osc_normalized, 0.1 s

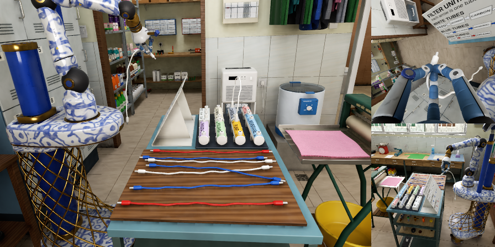R 334 259 1218, 14 65 -75, -60 -54 -59, 0, tips 0 -8 148, 5 3 146, -7 6 148. Base. Camera 688 -1043 1345, -13 92 -37, 99 12 -4

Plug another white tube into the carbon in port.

[0.000, 0.000, 0.000, 0.000, 0.000, 0.000, 1.00, 0.000, 0.000, 0.000, 0.000, 0.000, 0.000, 0.000, 0.000, 0.000, 0.000, 0.013, 0.000]
